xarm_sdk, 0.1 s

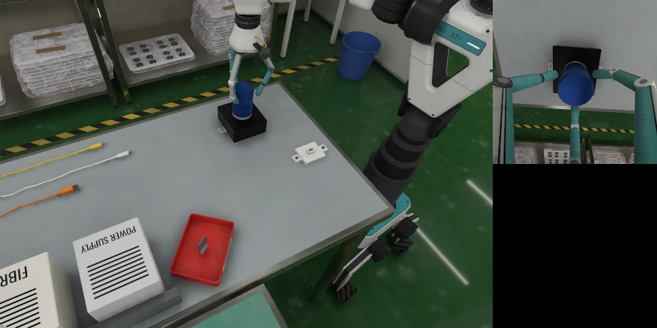R 450 -323 130, 0 0 -100, 83 -56 0, 67, tips 0 -39 200, 35 20 199, -34 20 199. Base. Camera 900 269 729, -40 -49 -78, -81 58 5
arm.set_servo_cartesian([450.3, -323.0, 130.0, -180.0, 0.0, 56.1])
arm.set_gripper_position(325)
arm.move_thumb(0.0, -39.4, 199.5)
arm.move_index(35.1, 20.1, 199.2)
arm.move_middle(-34.2, 19.9, 199.1)
base.move(0.0, 0.0, 0.0)

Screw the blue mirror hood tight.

arm.set_servo_cartesian([449.9, -323.7, 129.8, -179.9, -0.1, 89.6])
arm.set_gripper_position(324)
arm.move_thumb(0.0, -39.4, 199.6)
arm.move_index(35.6, 20.7, 198.9)
arm.move_middle(-33.9, 20.3, 199.2)
base.move(0.0, -0.1, 0.0)
